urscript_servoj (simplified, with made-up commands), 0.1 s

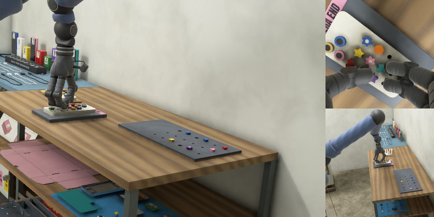R joints -39 129 20 113 -55 16 -12, 663 -496 36, 1 -1 -100, -88 48 -1, 17, tips 0 -22 158, 15 19 160, -15 16 160. Torso joints 612. Base. Camera -1001 -502 429, 95 -20 -22, -18 -98 9
servoj([-0.6817, 2.2525, 0.3466, 1.9803, -0.9563, 0.2827, -0.2123])
rq_move(227)
set_thumb([0.000, -0.022, 0.158])
set_index([0.015, 0.019, 0.160])
set_middle([-0.015, 0.016, 0.160])
set_torso([0.612])
set_base([0.000, 0.000, 0.0000])

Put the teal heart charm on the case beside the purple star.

rq_move(226)
set_thumb([0.000, -0.021, 0.158])
set_index([0.015, 0.020, 0.160])
set_middle([-0.015, 0.018, 0.160])
set_base([0.000, 0.000, 0.0005])
